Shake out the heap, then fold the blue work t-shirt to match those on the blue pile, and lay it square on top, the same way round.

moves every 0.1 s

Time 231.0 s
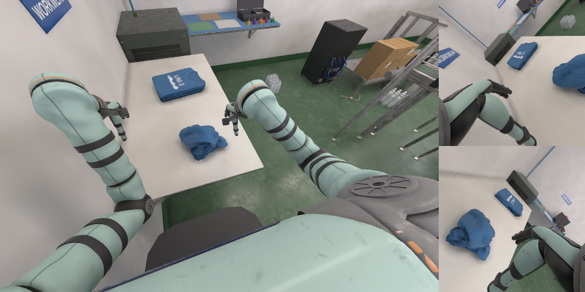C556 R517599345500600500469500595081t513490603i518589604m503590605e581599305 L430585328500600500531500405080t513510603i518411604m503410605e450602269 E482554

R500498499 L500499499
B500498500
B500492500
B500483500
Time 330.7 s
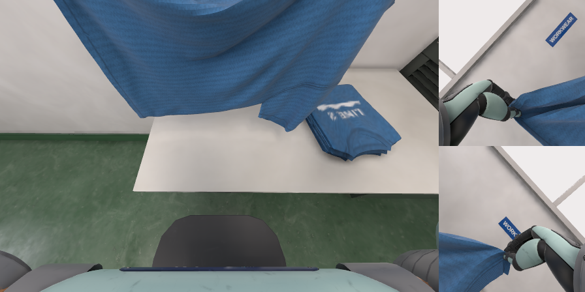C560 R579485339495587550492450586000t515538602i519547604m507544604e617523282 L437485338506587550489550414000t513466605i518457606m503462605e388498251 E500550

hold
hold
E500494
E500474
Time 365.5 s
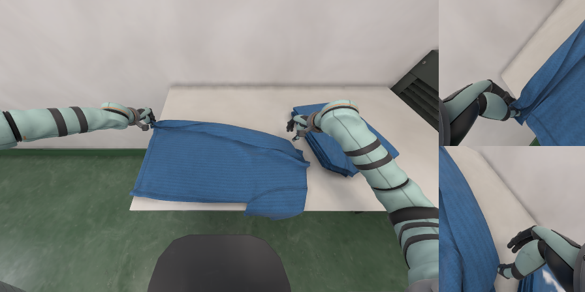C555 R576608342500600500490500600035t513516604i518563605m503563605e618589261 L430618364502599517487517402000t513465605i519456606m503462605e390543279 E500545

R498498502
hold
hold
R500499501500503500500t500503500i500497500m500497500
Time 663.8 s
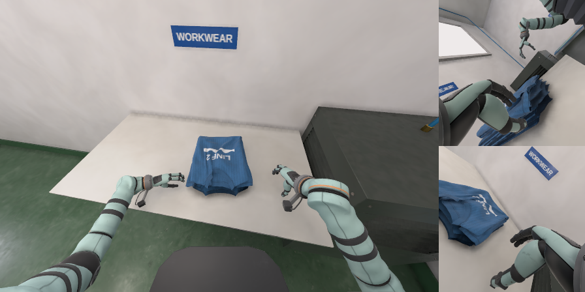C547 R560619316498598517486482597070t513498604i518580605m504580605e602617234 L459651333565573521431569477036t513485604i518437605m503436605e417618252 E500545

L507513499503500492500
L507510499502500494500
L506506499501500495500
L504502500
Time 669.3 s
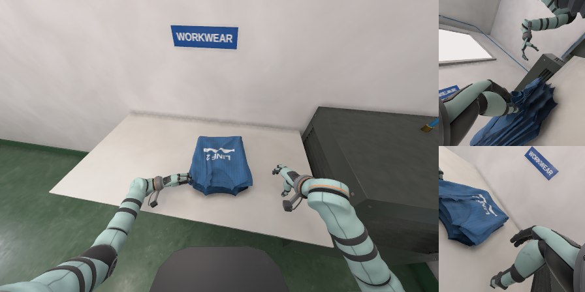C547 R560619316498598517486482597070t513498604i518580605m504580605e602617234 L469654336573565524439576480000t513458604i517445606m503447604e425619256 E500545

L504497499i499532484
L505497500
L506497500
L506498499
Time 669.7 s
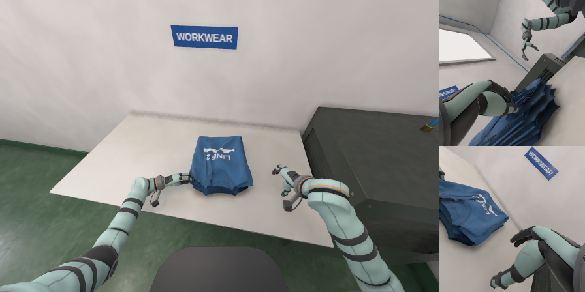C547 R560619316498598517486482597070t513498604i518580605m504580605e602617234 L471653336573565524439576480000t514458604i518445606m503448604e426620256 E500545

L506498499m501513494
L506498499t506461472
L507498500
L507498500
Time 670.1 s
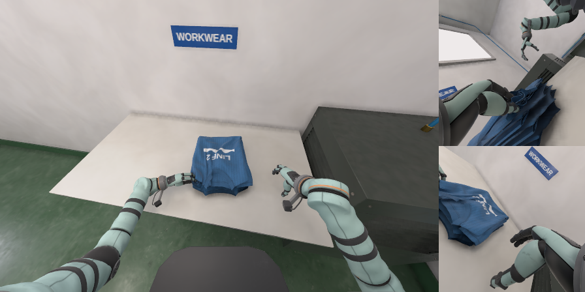C547 R560619316498598517486482597070t513498604i518580605m504580605e602617234 L474653336573565524439576480000t514458604i519445606m503448604e427620256 E500545

L506498500
L505499499
hold
hold
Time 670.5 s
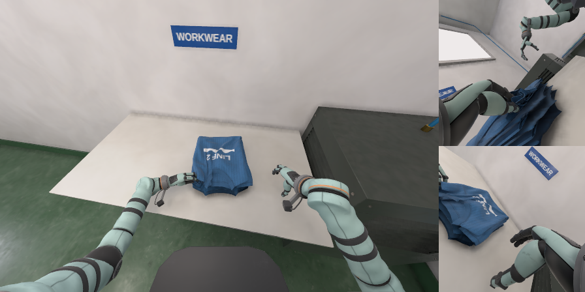C547 R560619316498598517486482597070t513498604i518580605m504580605e602617234 L476653337573565524439576480000t514458604i519445606m503448604e428620256 E500545

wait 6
L500498499t506462473
L500497499t503475485i498524490m501508497
L499497499t500500497i499509496m500501499
L499497499t499518501i499500499m500497501
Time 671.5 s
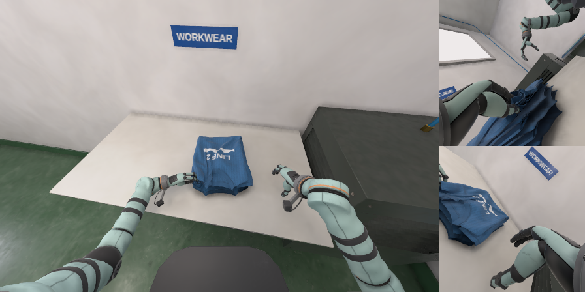C547 R560619316498598517486482597070t513498604i518580605m504580605e602617234 L475652337573565524439576480001t513461604i518447605m503448604e428620256 E500545

L499497499t499519500i499498499m500496501
L499497499t499519500m500496501
L499498499t499517500
L499498499t499515501
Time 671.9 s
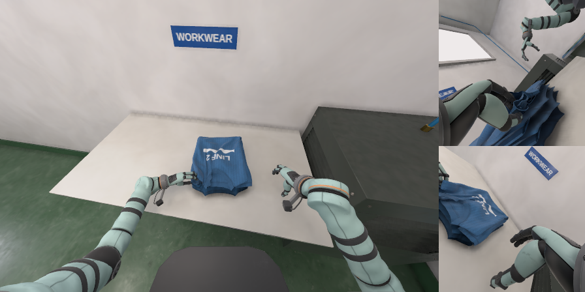C547 R560619316498598518486482597070t513498604i518580605m504580605e602617234 L475651337573564524439576480016t513473603i517444605m503444605e427620256 E500545

Lt499513501
L499499499t500500501i500502500m500502500
L499499499t502485497i500509497m500506498
Lt503472490i500517494m500510496
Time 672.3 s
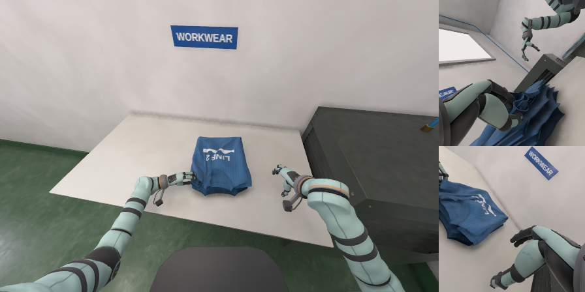C547 R560619316498598517486482597070t513498604i518580605m504580605e602617234 L475651336573565524439576480008t513470602i517450603m503448604e427620255 E500545

Lt504471487i500518493m500510496
Lt502484493i499510496m500506498
Lt501492497i499507498m500502500
Lt500497500i498504500m500500501
Lt500499501i500503500
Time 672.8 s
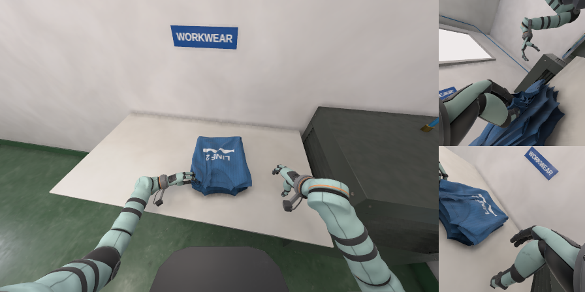C547 R560619316498598517486482597070t513498604i518580605m504580605e602617234 L475651337573565524439576480001t513465602i517451604m503451604e427620255 E500545

Lt500501501i500502500
Lt500502502i500501500m500500501
L498498498t500503501
L496498497t500503501i500500501
L493498496
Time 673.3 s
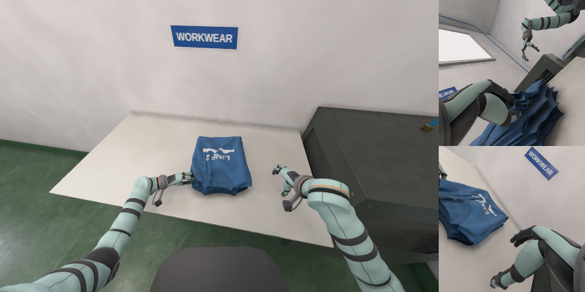C547 R560619316498598517486482597070t513498604i518580605m504580605e602617234 L474651336573565524439576480005t513468603i518451605m503451605e427620255 E500545

L491498495
L490498495
L489498495
L490497495499500500500
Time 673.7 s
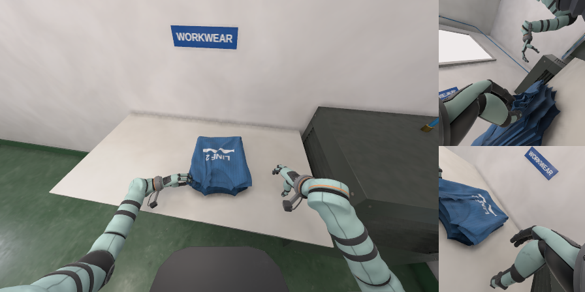C547 R560619316498598517486482597070t513498604i518580605m504580605e602617234 L469651334572565524439576480005t513469604i518451606m503451605e424620253 E500545

L490497496499501501500t500501500
L490496497499501503500
L491494498499500504500
L491493497499500504500
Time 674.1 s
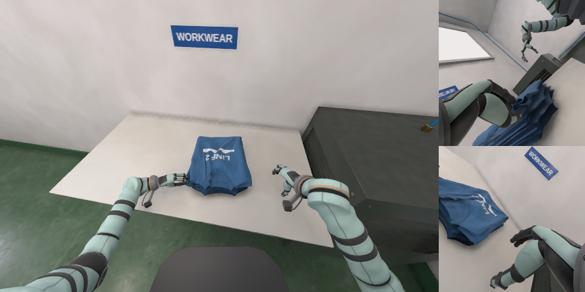C547 R560619316498598517486482597070t513498604i518580605m504580605e602617234 L465649333569568522435573479006t513470604i518451606m503451605e421619252 E500545

L491493497499500504500
L491492498499500504500
L491491498499500504500
L492492499499500503500t500505501i500496500m500495500
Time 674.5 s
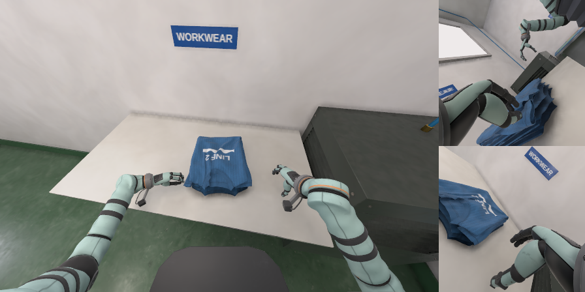C547 R560619316498598517486482597070t513498604i518580605m504580605e602617234 L461647332565573521430568477006t513470604i518451606m503451605e417618250 E500545

L495493499499500502500t500507501i500494500m500493500
L497495500
L499498500500500501500
hold
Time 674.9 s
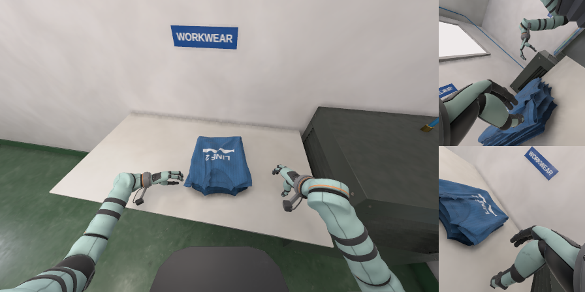C547 R560619316498598517486482597070t513498604i518580605m504580605e602617234 L460646333564574520429567477019t513476604i518445606m503445605e415617250 E500545

hold
L503496499499501503500t500502500i500498500m500499500
L507493498498502507500t500503500i500497500m500497500
L510491497498502511500
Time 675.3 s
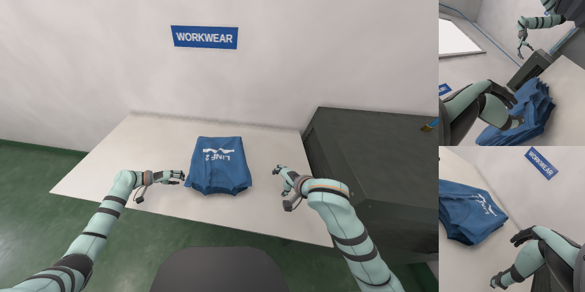C547 R560619316498598517486482597070t513498604i518580605m504580605e602617234 L461644332558580518424561477023t512479605i518443606m503443605e414617250 E500545

L512491497497503514500
L513492498496504515500
L512494498496504515500
L512495498496504515500
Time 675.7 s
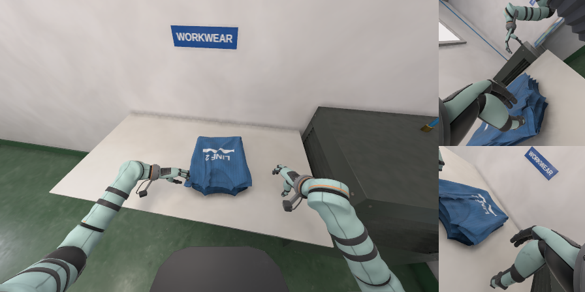C547 R560619316498598517486482597070t513498604i518580605m504580605e602617234 L466643331539592510411540479025t512480605i518442606m503441605e409613254 E500545

L512497498496504515500
L511499498496504515500
L510500499497504515500
L509503499497504515500
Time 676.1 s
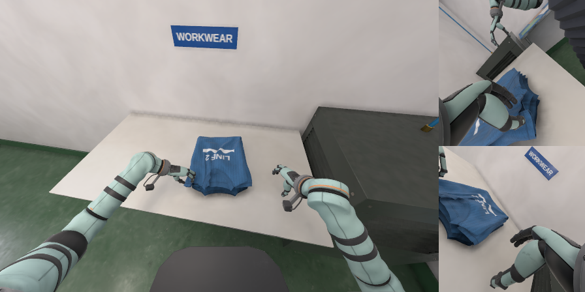C547 R560619316498598517486482597070t513498604i518580605m504580605e602617234 L470643331516599503403517483025t512480605i518442606m503441605e408609263 E500545

L509507500497503514500
L507507500498503512500
L505505500499502509500
L503502499500501505500
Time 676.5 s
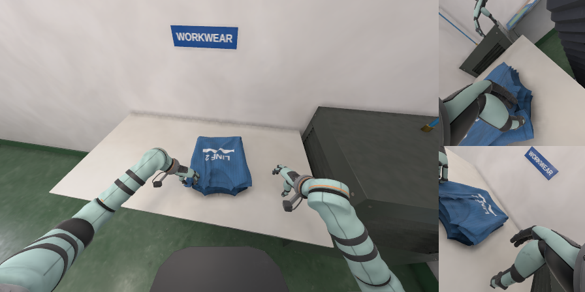C547 R560619316498598517486482597070t513498604i518580605m504580605e602617234 L472647331500600500401500486025t512480605i518442606m503441605e410606269 E500545

hold
hold
hold
L499500499
L499502500
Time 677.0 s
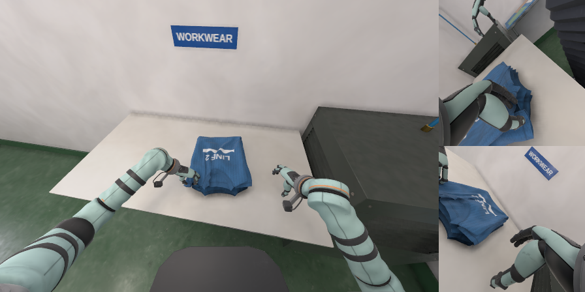C547 R560619316498598517486482597070t513498604i518580605m504580605e602617234 L472647331500600500401500486025t512480605i518442606m503441605e410606270 E500545

L500505500
L500507499
L499507499500500499500
L499506500
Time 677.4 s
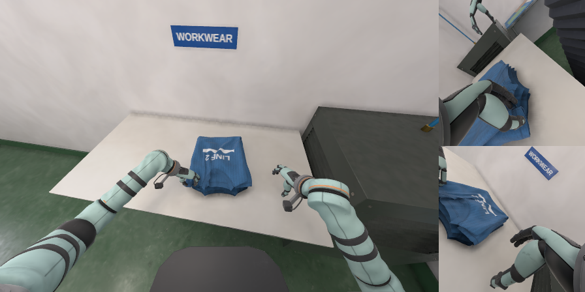C547 R560619316498598517486482597070t513498604i518580605m504580605e602617234 L472650331500600500401500486025t512480605i518442606m503441605e411607269 E500545

L499505500
L500504499
hold
L499501499m501499501
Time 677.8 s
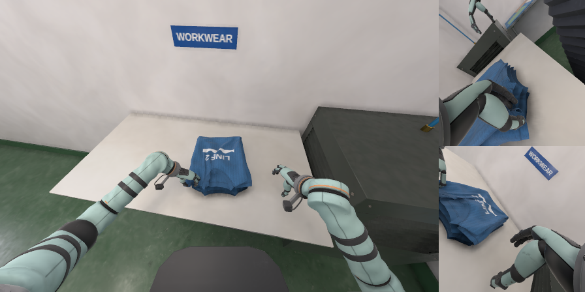C547 R560619316498598517486482597070t513498604i518580605m504580605e602617234 L472652332501600500401501486025t512480605i518442606m503442604e412608269 E500545

hold
Lm501499502
hold
Lt500497500i500504500m500501502
Lt500495500i500506500m500504501
Lt500495500i500506500
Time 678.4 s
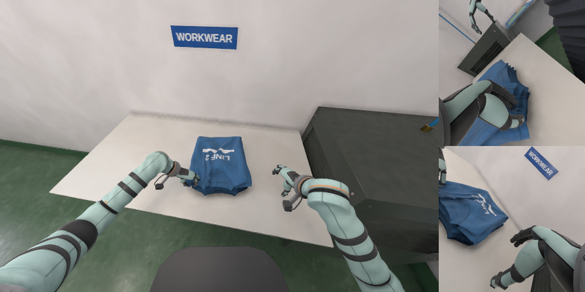C547 R560619316497598518486482597070t513498604i518580605m504580605e602617234 L472652332501600501401501486019t513477605i518446606m504444605e412608269 E500545

Lt500495500i500506500m499500500
Lt500496500i500506500m500499500
Lt500496500i500507500
Lt500495500i500507500
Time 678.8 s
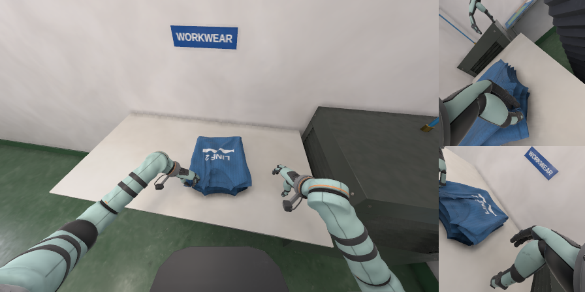C547 R560619316498598517486482597070t513498604i518580605m504580605e602617234 L472652332501600500401501486011t513472605i518453606m504443605e412608269 E500545

Lt500495500i500507499m500499501
Lt500495500i500507498
Lt500495500i500506498
Lt500494500
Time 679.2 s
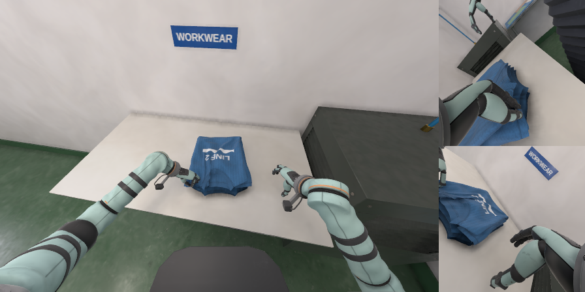C547 R560619316498598518486482597070t513498604i518580605m504580605e602617234 L472652332501600500401501486006t512469605i519458605m504443605e412608269 E500545

Lt500492500
Lt501489496i499506498m500502500
Lt504472487i497517492m500508498
Lt507458474i495528483m500515495
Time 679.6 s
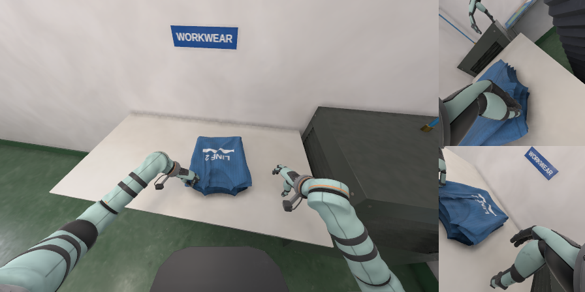C547 R560619316498598518486482597070t513498604i518580605m504580605e602617234 L472652332501600500401501486001t511464605i519458606m504444604e412608269 E500545

Lt508457470i494531480m500516494
Lt510462473
Li496523483
Li497518486m502513495
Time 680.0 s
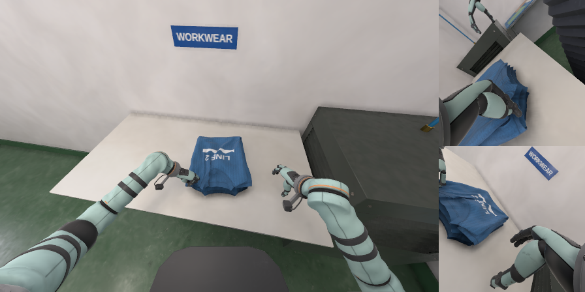C547 R560619316498598518486482597070t513498604i518580605m504580605e602617235 L472652332501600500401501486000t508456602i516471600m501446603e412608269 E500545

Li498515488
Lt511467475
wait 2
L502499499
L504499499
L506498499
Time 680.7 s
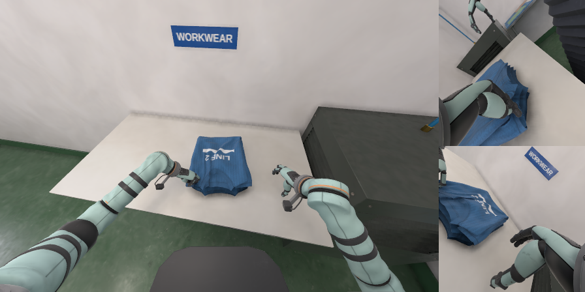C547 R560619316498598517486482597070t513498604i518580605m504580605e602617234 L473652332501600500401501486000t508455601i516471599m502446604e412608269 E500545

L508497499e506502502
L509497499e507503502
L509498499500500501500
L508498499t511469477
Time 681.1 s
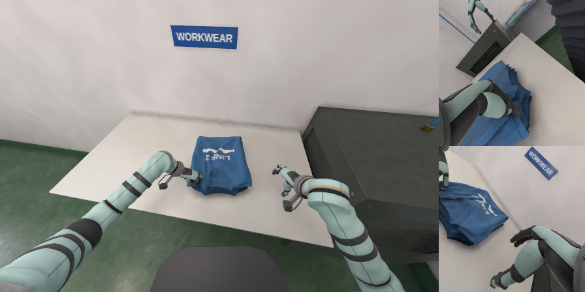C547 R560619316498598517486482597070t513498604i518580605m504580605e602617234 L476651332500600500401500486000t508453600i516471599m502445604e414608270 E500545

L508498499
L508499499t511471478
L508499498m502517493
L508499498
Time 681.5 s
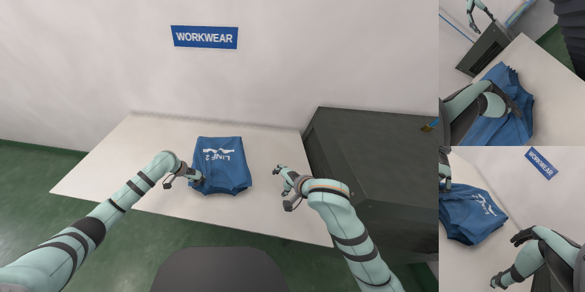C547 R560619316498598517486482597070t513498604i518580605m504580605e602617234 L479651332500600500401500486000t508450599i516472599m502443605e416609271 E500545

L508499499
L508500499t511473479
L508500499
L507499499
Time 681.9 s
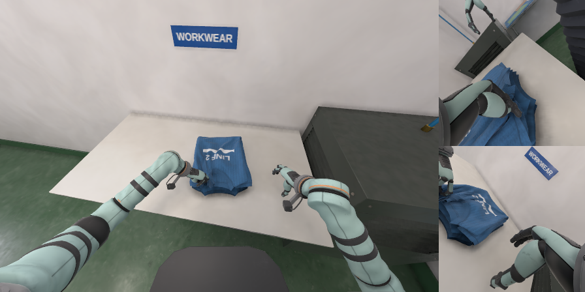C547 R560619316498598517486482597070t513498604i518580605m504580605e602617234 L483651332500600500401500486000t508450599i516472599m501444605e418609272 E500545

L505499499
L503500499
hold
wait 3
L500498499t511474480i498514490
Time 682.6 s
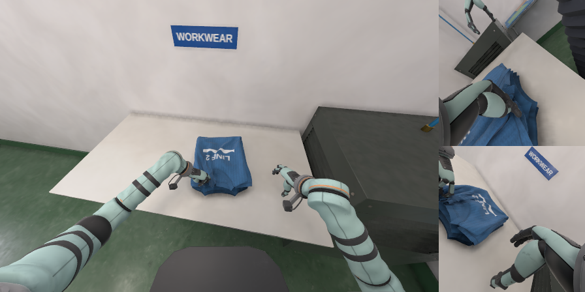C547 R560619316498598517486482597070t513498604i518580605m504580605e602617234 L485651332500600500401500486000t508450599i516472599m501444605e419609272 E500545

L500496499499500500500t508486490i500504497m503511495
Lt506512503i502483505m502501499
L499498499t504531505i502467506m502494500
Lt504532505i501468505m501492500
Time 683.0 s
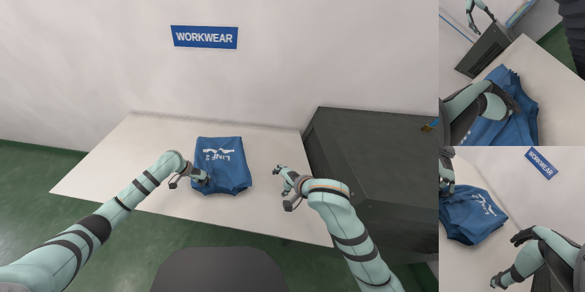C547 R560619316498598517486482597070t513498604i518580605m504580605e602617234 L485651331500600499401500486000t509458600i517460603m503443605e419609272 E500545

Lt504531504i501477503
Lt502514501i500492500m500497500
Lt500505500
hold
